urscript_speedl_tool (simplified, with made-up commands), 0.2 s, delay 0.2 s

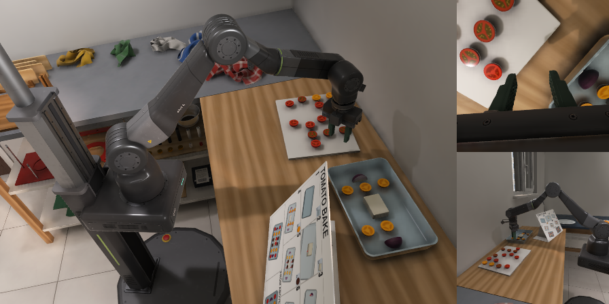R 263 836 862, 1 100 1, 73 0 -68, 44. Base. Camera 938, -9 71 70, 99 13 0

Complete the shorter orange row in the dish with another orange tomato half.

speedl(in_tool([0.163, -0.167, 0.015, 0.01, 0.22, -0.08]), a=5)
rq_move(154)
set_base([0.000, 0.000, 0.00])
